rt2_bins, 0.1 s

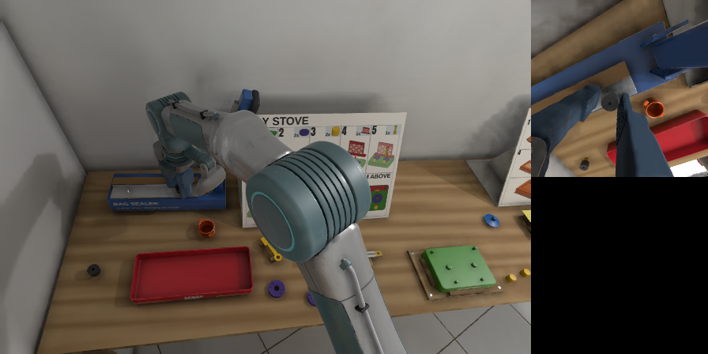R 676 -28 84, 0 0 -100, -97 -22 0, 31. Base. Camera 219 172 752, 43 -46 -78, -65 -76 9

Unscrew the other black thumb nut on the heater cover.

0 128 130 128 128 128 85 167 128 128 128
